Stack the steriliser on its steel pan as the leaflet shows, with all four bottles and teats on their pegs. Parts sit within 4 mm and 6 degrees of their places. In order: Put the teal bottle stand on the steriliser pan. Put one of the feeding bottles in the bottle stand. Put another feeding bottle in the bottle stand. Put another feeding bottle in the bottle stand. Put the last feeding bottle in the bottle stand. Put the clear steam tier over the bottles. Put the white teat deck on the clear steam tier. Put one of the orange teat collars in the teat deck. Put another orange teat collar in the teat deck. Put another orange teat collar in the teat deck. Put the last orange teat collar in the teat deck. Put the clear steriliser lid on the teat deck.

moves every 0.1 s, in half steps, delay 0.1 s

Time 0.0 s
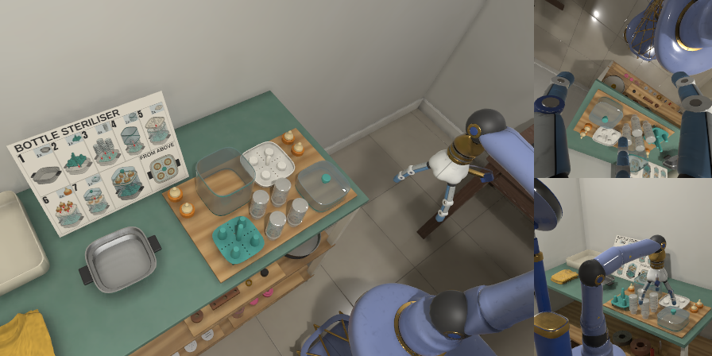C555 R640705386501600499424500435142t500418647i571541647m429541647e675647313

hold
B502502500
B507509498
B513518497
B519526496
B526534494
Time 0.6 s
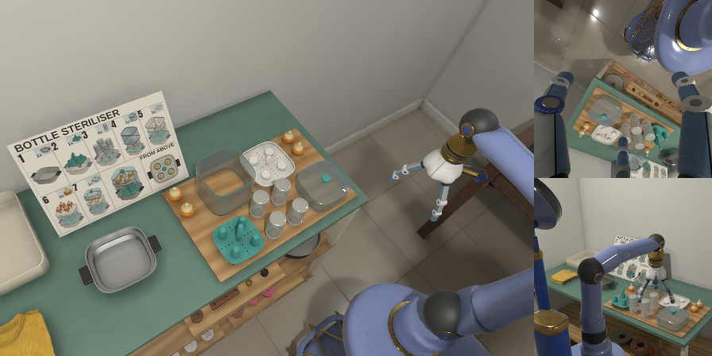C555 R634705386500600499423500436142t500418647i571541647m429541647e671647313

B531541492
B536547492
B538550492
B541554491
B542556490
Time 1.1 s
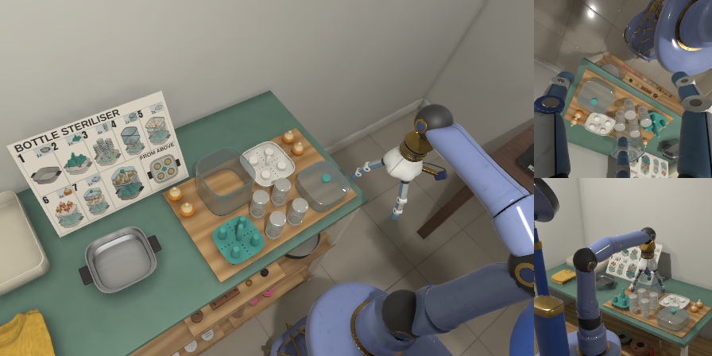C555 R607705385500600499421500438142t500418647i571541647m429541647e644647311

B542555490
B540552491
B536548492
B533544492
B529538493
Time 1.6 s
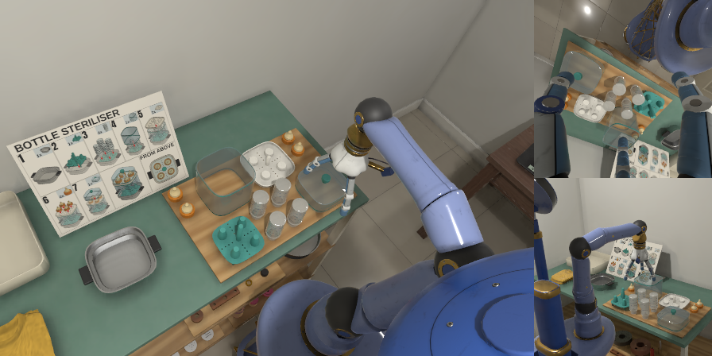C555 R576705386501600499419500441142t500418647i571541647m429541647e609647310

B523531495
B516522496
B510513498
hold
hold
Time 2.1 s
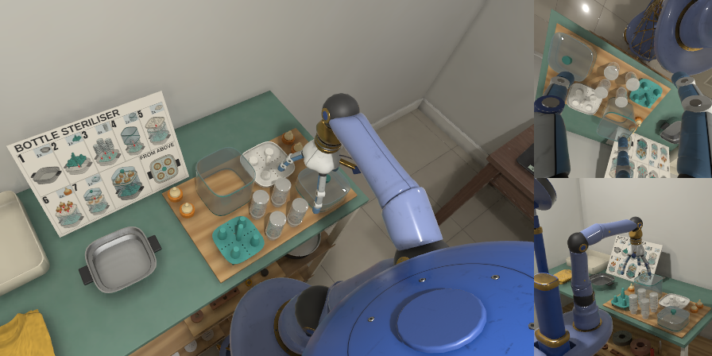C555 R562705386501600499419500442142t500418647i571541647m429541647e591647310

hold
hold
hold
hold
hold
hold
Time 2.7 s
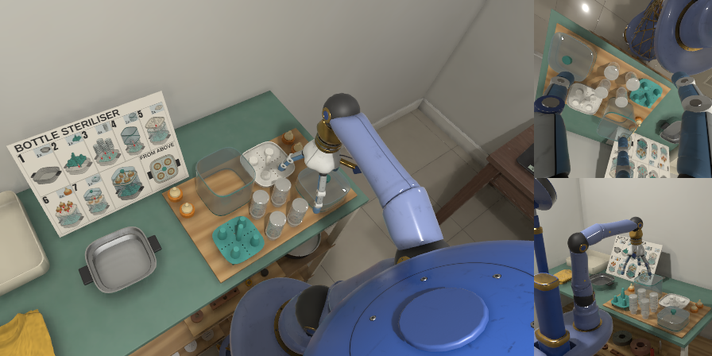C555 R562705386500600499419500442142t500418647i571541647m429541647e591647310

R487508496500498500500t500504500i496498500m504498500
R473520492500496500500t500510500i492495500m508495500
R453536487500492500500t500512500i490494500m510494500
R438546482500490500500t500510500i491495500m509495500
R428554479501486501500t500507500i491495500m509495500
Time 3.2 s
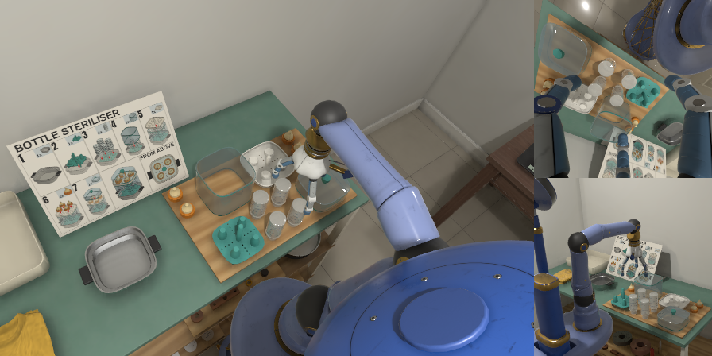C555 R555711384501600499421500439125t500430647i561535647m439535647e591647311

R424558477501482501500t500505500i491495500m509495500
R419560476501480501500t500505500i491495500m509495500
R418562478500482503500t500506500i491495500m509495500
R422560476500482503500t500507500i491495500m509495500
R428558479500484503500t500508500i490494500m510494500
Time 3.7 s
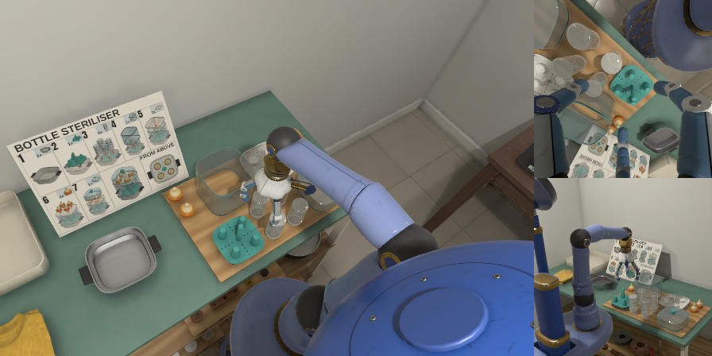C555 R537725378501600500430500428101t500438647i549528647m451528647e584645314

R442552483501488501500t500508500i490494500m510494500
R460544488501492501500t500508500i490494500m510494500
R477534493t500508500i490494500m510494500
R489524498499498501500t500509500i489494500m511494500
R494516500t500512499i489494499m511494499
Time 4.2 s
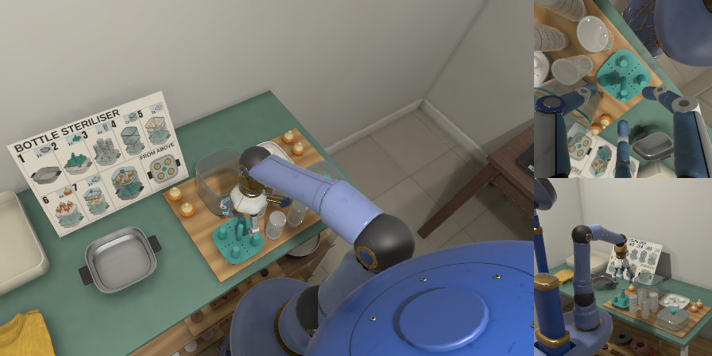C555 R523738374501600500438501422066t500452647i533519647m467519647e573644317

R499510499t500512499i495497499m505497499
Rt500512500i495497500m505497500
R500502500t500512500i496498500m504498500
Rt500502500i496498499m504498499
Rt500511496i483490493m517490493
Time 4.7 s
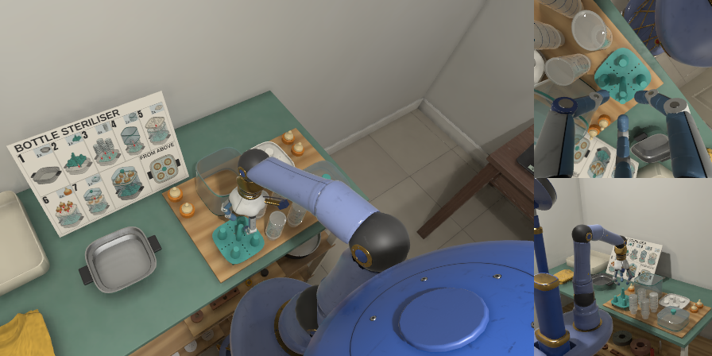C555 R523740374500600500438500422041t500470647i524514647m476514647e571644317

R500502500t500504500i499499500m501499500
R496516502501500501500t500509498i492495497m508495497
R493532502t500497502i507504503m493504503
R495546503500502500500t500498501
R499552501
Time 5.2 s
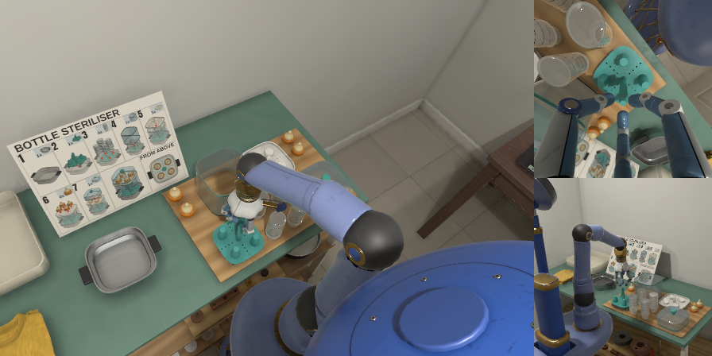C555 R522745374500600500438500422026t500476646i517510645m483510645e569644318

R500544500
R500530500501500501500
R500520500
R500512500
R500506500
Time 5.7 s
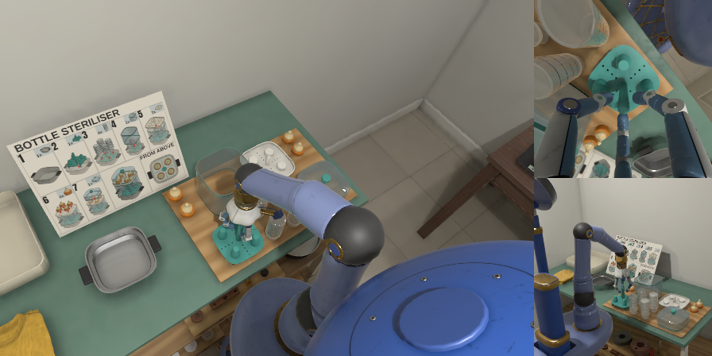C555 R522754374500600500437500422033t500475646i521512646m479512646e561644320

hold
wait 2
Rt500504500i496498500m504498500
hold
Rt500504500i496498500m504498500
Rt500504500i496498500m504498500
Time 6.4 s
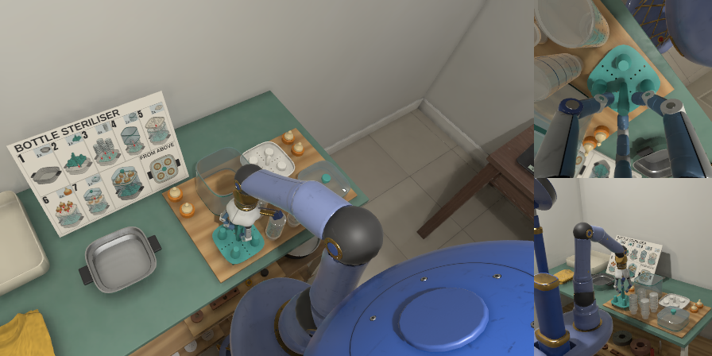C555 R522755374500600500437500422028t500478646i519511646m481511646e561644320

Rt500504500i496498500m504498500
Rt500504500i496497500m504497500
Rt500504500i496497500m504497500
Rt500504500i496497500m504497500
Rt500504500i499500500m504498500
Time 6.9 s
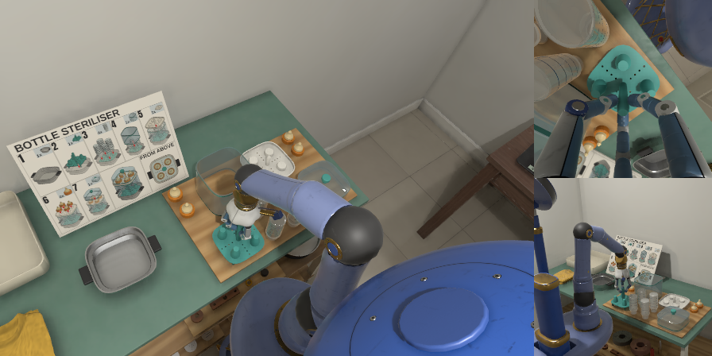C555 R522755374500600500437500422015t500484646i514508647m487507647e561644320

Rt500499500m505498500
Rt500510495i486492492m513493492
Rt500519489i475485483m523487483
R499492499t500521488i473484481m524486481
R494476497i474485481
R478462494
